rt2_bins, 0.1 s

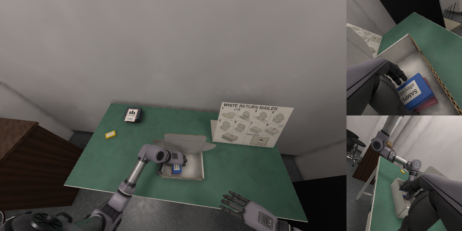R 291 -220 1023, 3 34 -94, 8 94 34, 96, tips 15 -12 123, 26 106 124, 5 106 125, -16 106 122, -39 101 104. L 389 88 884, 0 0 -100, -51 86 0, 68, tips 15 -5 124, 24 -88 126, 5 -88 125, -14 -87 121, -36 -87 110. Base. Camera 225 32 1649, 52 25 -81, 44 -90 0

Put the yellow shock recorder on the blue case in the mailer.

0 128 128 128 128 128 128 1 128 128 128 128 128 128 128 128 128 128 128 128 128 128 128 128 128 128 128 128 128 74 128 128 128 128 128 128 128 128 128 128 127 128 128 127 128 128 128 128
